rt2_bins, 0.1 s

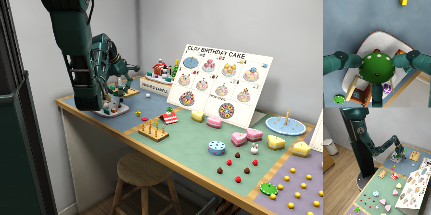R 240 339 80, 0 -2 -100, -86 -50 1, 51, tips 0 -34 141, 29 17 141, -29 17 141. Base. Camera 100 -760 498, 27 87 -41, 96 -29 0

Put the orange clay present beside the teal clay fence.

0 128 128 118 128 128 128 192 128 128 128 128 128 128 128 128 128 128 128 128
